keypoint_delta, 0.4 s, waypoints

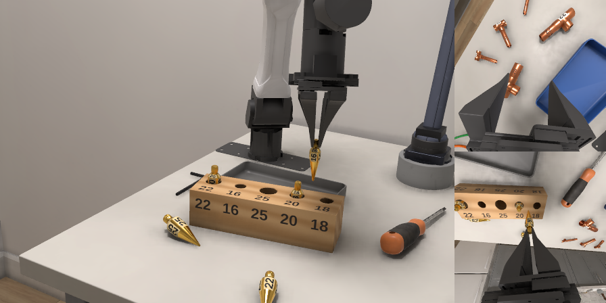R 134 276 813, -1 97 -25, 100 -1 -9, 7. L 495 314 570, -44 88 -19, 6 23 97, 75. Camera 1227, 1 34 94, 100 -3 0

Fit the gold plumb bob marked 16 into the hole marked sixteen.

R426494527499499501485499498
